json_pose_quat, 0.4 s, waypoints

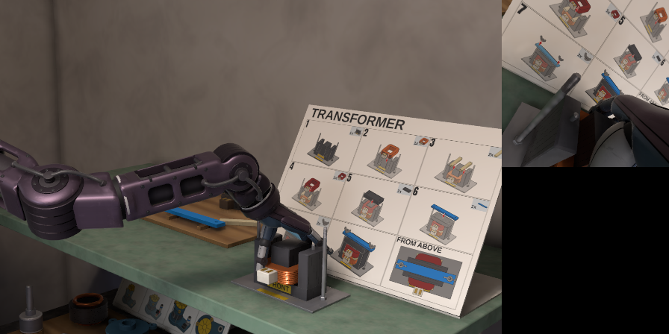R 569 -489 42, 3 0 -100, 100 -8 3, 81, tips 8 -11 102, 19 86 103, 4 91 103, -12 87 101, -24 99 77. Base. Camera -58 -1426 454, 50 84 -22, 86 -51 1
{"arm": {"position": [0.569, -0.489, 0.042], "rotation": [0.007, 0.735, 0.678, 0.012], "gripper": 0.081, "thumb": [0.008, -0.011, 0.102], "index": [0.019, 0.086, 0.103], "middle": [0.004, 0.091, 0.103], "ring": [-0.012, 0.087, 0.101], "little": [-0.024, 0.099, 0.077]}, "base": [0.000, 0.000, 0.000]}

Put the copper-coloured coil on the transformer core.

{"arm": {"position": [0.569, -0.488, 0.045], "rotation": [0.004, 0.736, 0.677, 0.010], "gripper": 0.071, "thumb": [0.007, 0.021, 0.105], "index": [0.017, 0.071, 0.105], "middle": [0.004, 0.080, 0.105], "ring": [-0.009, 0.076, 0.103], "little": [-0.024, 0.098, 0.078]}, "base": [0.000, 0.000, -0.001]}
